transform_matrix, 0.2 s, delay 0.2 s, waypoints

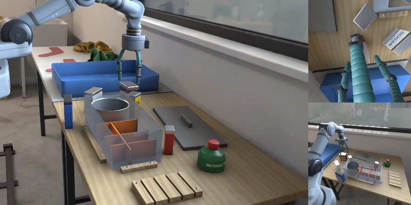R 663 151 142, 0 0 -100, -79 -61 1, 93. Base. Camera 166 -1205 554, 39 86 -34, 92 -39 5
matrix: 0.610 -0.792 -0.005 0.663 -0.792 -0.610 -0.004 0.151 0.000 0.006 -1.000 0.142; gripper: 0.093
base: 0.000 0.000 0.000

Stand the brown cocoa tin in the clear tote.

matrix: 0.610 -0.792 -0.006 0.663 -0.793 -0.610 -0.004 0.148 -0.001 0.007 -1.000 0.112
base: 0.000 -0.001 0.000
